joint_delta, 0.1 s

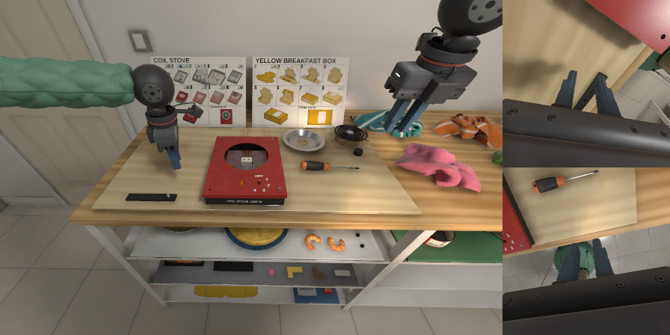R joints 130 69 -104 134 108 -94 64, 528 -302 264, 14 0 -99, 0 -100 0, 21. L joints 116 57 -111 130 101 -82 -3, 584 222 114, 0 0 -100, -96 -29 0, 29. Torso joints 588. Base. Camera 144 1 476, 75 1 -66, 2 -100 0

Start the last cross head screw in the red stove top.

R500499500499501499500500 L522530483535502498747500 B500500500
